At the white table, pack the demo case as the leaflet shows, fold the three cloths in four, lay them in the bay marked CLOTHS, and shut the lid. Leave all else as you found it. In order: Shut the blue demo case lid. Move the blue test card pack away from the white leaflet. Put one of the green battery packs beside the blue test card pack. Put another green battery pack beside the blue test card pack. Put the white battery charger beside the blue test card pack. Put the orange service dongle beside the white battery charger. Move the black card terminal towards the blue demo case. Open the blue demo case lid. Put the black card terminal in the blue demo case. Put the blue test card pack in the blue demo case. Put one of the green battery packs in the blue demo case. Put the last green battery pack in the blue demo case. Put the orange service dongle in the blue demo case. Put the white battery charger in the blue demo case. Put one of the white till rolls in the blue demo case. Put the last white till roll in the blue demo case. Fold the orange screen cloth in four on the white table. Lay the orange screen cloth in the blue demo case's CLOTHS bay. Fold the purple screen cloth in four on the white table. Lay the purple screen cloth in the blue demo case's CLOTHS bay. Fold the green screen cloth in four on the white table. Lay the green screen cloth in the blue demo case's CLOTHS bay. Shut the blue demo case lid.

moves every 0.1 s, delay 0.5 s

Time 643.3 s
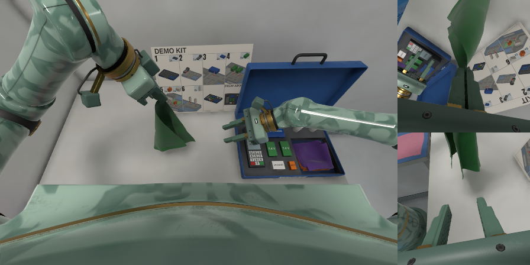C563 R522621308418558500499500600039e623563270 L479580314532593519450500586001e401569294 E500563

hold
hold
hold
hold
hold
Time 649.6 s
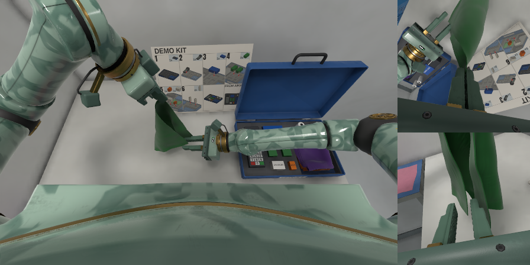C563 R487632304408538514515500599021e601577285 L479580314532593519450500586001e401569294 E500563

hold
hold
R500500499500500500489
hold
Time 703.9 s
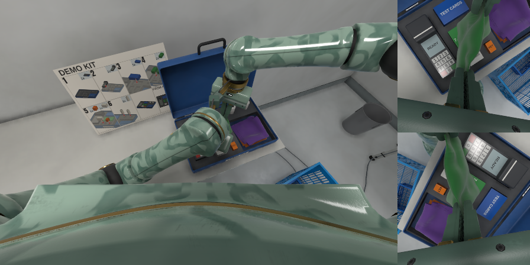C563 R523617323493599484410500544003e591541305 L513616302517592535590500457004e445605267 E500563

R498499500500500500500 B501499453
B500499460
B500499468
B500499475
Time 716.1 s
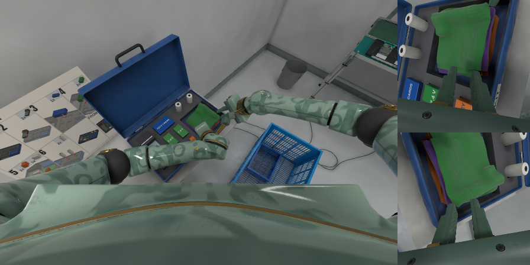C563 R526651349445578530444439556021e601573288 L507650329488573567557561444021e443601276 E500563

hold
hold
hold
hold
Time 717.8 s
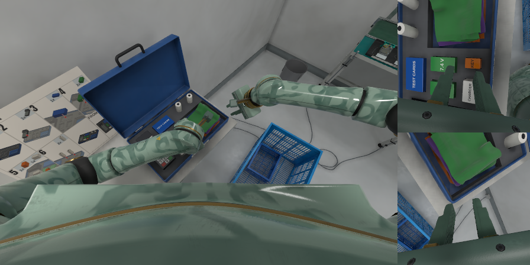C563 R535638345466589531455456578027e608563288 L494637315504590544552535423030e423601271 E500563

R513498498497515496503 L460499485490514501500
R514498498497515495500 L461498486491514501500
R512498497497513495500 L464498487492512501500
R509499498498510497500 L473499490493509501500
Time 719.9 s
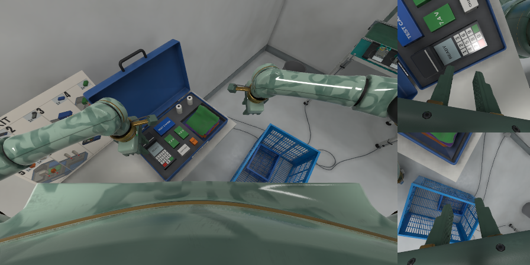C563 R549634344500597526501474597033e607559291 L454633302514599502510500401030e382578266 E500563

R500481500e499482498 L500481499e500478500
R500479500e499481498 L500479500e500478501
R500479499e499481498 L500479500e500478501
R500480499e499482498 L500480500e500478501
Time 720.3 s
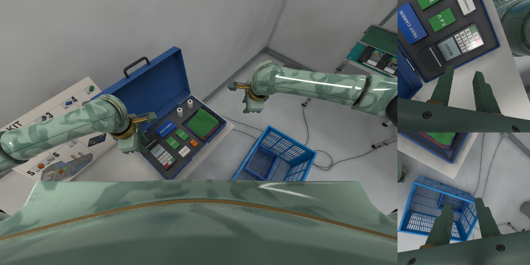C563 R549633345500597526501474597033e607560292 L454632303514599502510500401030e382576268 E500563

R500480500e499481499 L500480500e500478500
R500479500e499481499 L500480499e500478500
R500479500e500481499 L500479499e500477501
R500479500e500481499 L500478500e499477501
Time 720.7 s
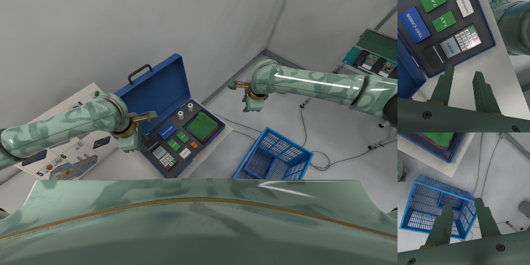C563 R549633346500597526501474597033e606559292 L454632304514599502510500401030e382574269 E500563

R500480499e499482499 L500480500e500478501
R501480499e499482499 L500480499e500479500
R501481500e499482499 L500481499e500479500
R500479500e499481499 L500479500e500477501
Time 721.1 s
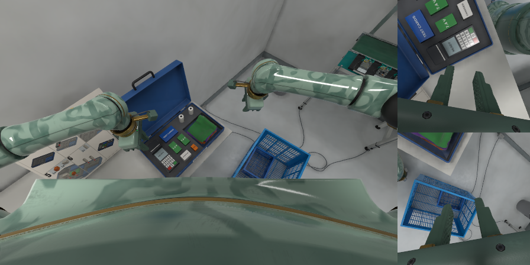C563 R549633347500597526500474597033e606561292 L454632305514599502510500401030e382574270 E500563

R499479500e499481499 L500479500e500477501
R500479499e500481499 L499479500e500477501
R500479499e500482499 L499479500e499477502
R500481499e499483499 L500480499e500479502
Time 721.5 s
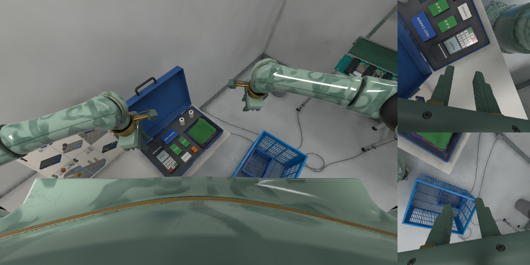C563 R549633348500597526501474597033e606561292 L454632305514599502510500401030e381572271 E500563

R500482500e499484499 L501482499e500480501
R500484500e498485498 L501485500e501481501
R500489499e498489498 L500489500e501485500
R500494500e499495499 L499493499e500490501
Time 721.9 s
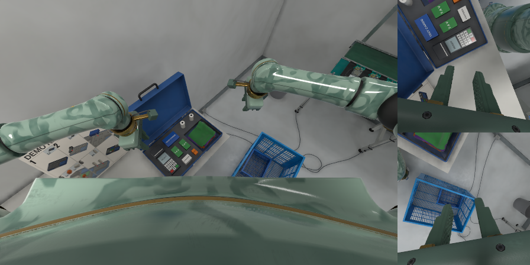C563 R549634348500597526501474597033e606562291 L454632305514599502510500401030e381571272 E500563

R500498500e500500499 L500498499
hold
hold
hold
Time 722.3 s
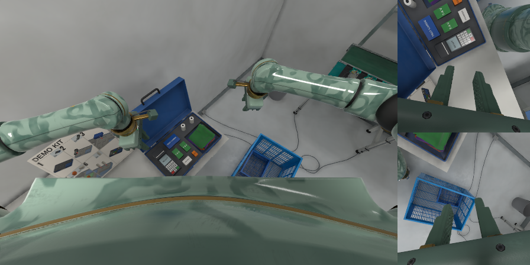C563 R549634348500597526501474597033e605564291 L454633306514599502510500401030e381572273 E500563

B500500501
B500500508
B500500519
B500500530
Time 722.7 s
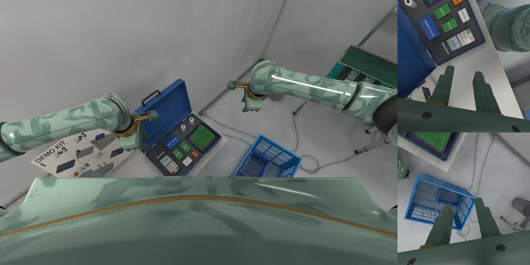C563 R549635348500597526501474597033e605566290 L454634306514599501510500401030e381572273 E500563

B499499540
B499499549
L500499499 B499499557
B499499564
B499499571
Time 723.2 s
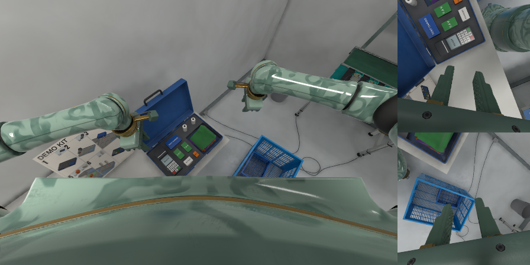C563 R549635348500597526501474597033e605566290 L454634306514599502510500401030e381572273 E500563

B499499574
B499499575
B499500577
B499500577
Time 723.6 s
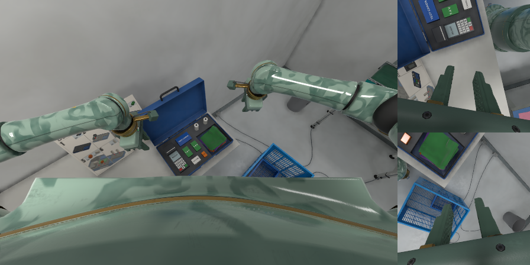C563 R549635348500597526501474597033e605566291 L454634306514599502510500401030e381572273 E500563

B499499573
B499499569
B499499563
B500499556
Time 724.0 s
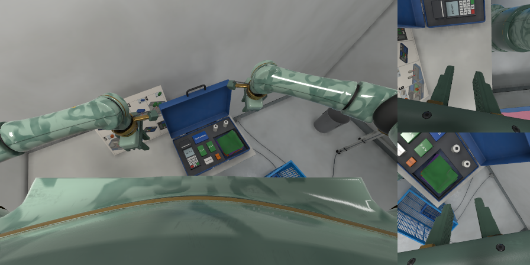C563 R549635348500597526501474597033e603565293 L454634306514599502510500401030e380572269 E500563

B500499548
B499500539
B499500529
B500500518
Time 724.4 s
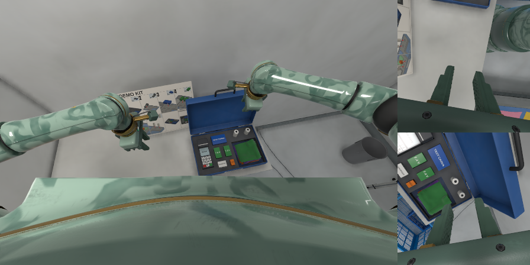C563 R549635348500597526501474597033e605565290 L454634306514599502510500401030e381572273 E500563

hold
hold
hold
hold
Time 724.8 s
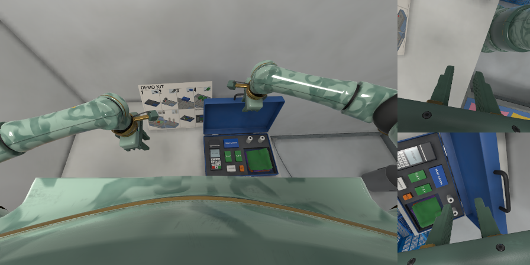C563 R549635348500597526501474597033e605565290 L454634305514599502510500401030e381572272 E500563

hold
R503501503
R507503509
R513505518
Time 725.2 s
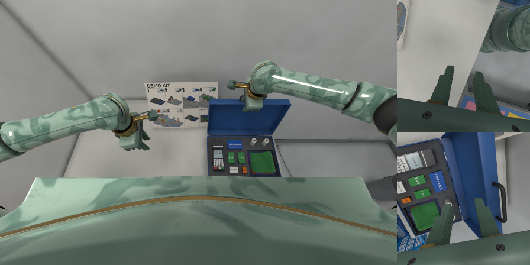C563 R549635348500597526501474597033e605565291 L454634306514599502510500401030e381572273 E500563

R518507525
R521508529500501500500
R522509530
R521508530
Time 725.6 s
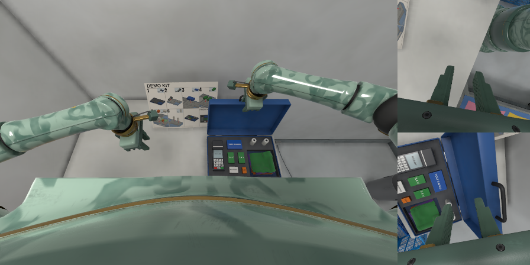C563 R549635348500597526500474597033e605566291 L454634306514599502510500401030e381572273 E500563

R520507527
R514505519
R509503512
R504501506
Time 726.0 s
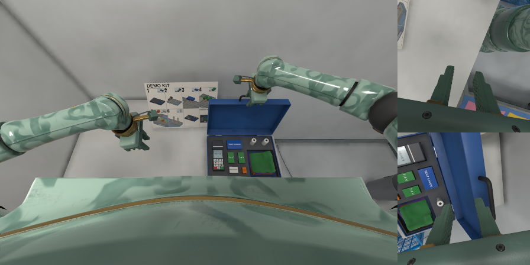C563 R557639359500597525501475597033e603566292 L454634306514599502510500401030e381572273 E500563

hold
hold
hold
R500500499500501500500
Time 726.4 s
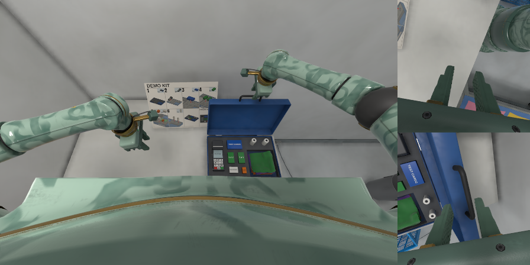C563 R565642370500597525501475597033e598567295 L454634306514599502510500401030e381572273 E500563

R500501500
R500504501
R500508502
R500513503
R501517504
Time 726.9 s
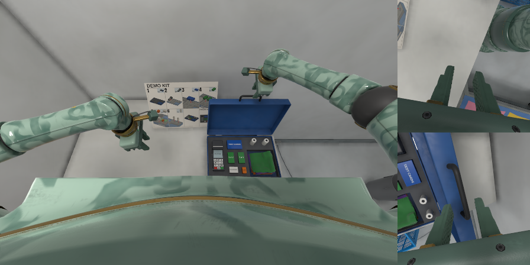C563 R566642372500597526501474597033e597567296 L454634306514599502510500401030e381572273 E500563

R500518504
R500514504
R500510502
R499505501
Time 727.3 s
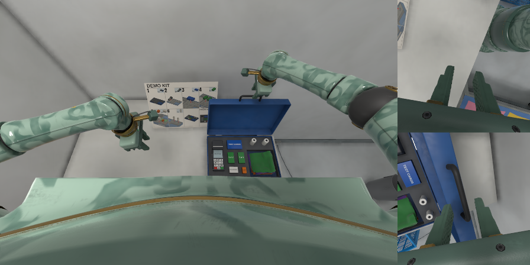C563 R566644373500597526502474597033e595568296 L454634306514599502510500401030e381572273 E500563

hold
hold
hold
R501500499500500500494
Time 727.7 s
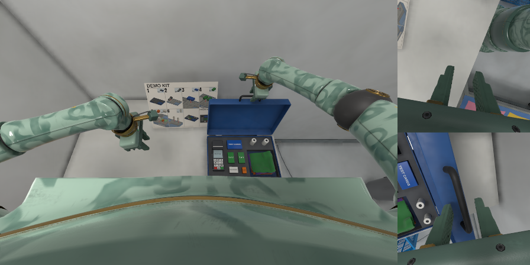C563 R567652374500597526502474597033e589571297 L454634306514599502510500401030e381572273 E500563

hold
hold
R500499500500500500494
hold
R499499500500500500494
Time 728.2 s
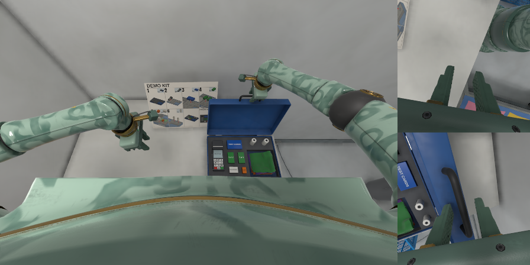C563 R566653375500597526502474597033e588572297 L454634306514599502510500401030e381572273 E500563

hold
R500500499500500500495
hold
R501500500500500500497
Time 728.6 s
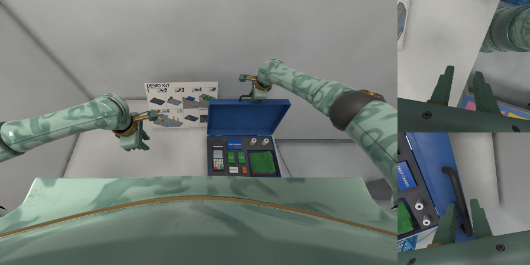C563 R567653375500597526502474597021e588572297 L454634306514599502510500401030e381572273 E500563

hold
R500500500500500500497
hold
hold
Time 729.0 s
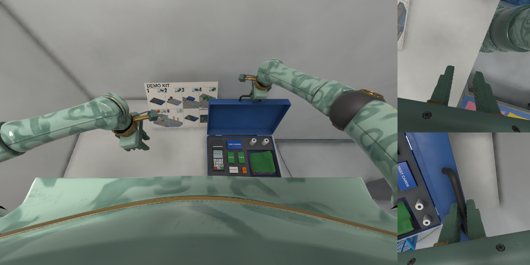C563 R566653375500597526502474597010e588572297 L454634306514599502510500401030e381572273 E500563

R500498495
R500497489501500500500
R500495480502500500500
R500494470502500500500
R500494465502500500500
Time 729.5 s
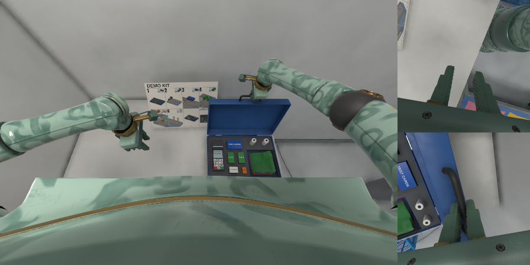C563 R566653375500597526502474597010e588572297 L454634306514599502510500401030e381572273 E500563

R500496465501500500500
R500498466501500500500e524496483
R500500465502500501500e522496483
R499501465502500501500
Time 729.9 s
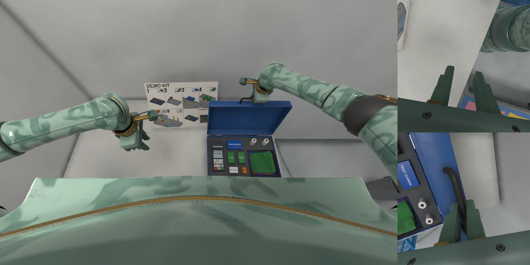C563 R566652368501596529502471596010e595572293 L454634305514599501510500401030e381572272 E500563

R499503464502500500500
R499505465502500500500
R499507466502500501500
R499509466502500501500
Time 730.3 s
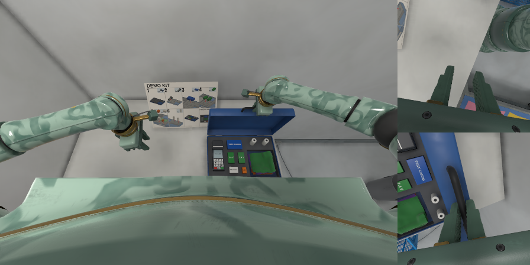C563 R566651353501594533502467594010e608571285 L454634305514599501510500401030e381572272 E500563

R499511467501500500500
R499514467502500500500
R499516467502500501500
R499518468502500501500
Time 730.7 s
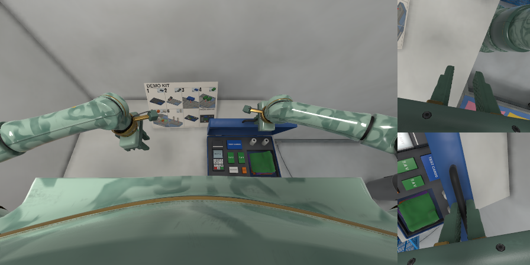C563 R566653338501593537502463593010e615571276 L454634306514599501510500401030e381572272 E500563

R499519470502500500500
R499520472502500500500
R499522473502500501500
R499523475502500501500
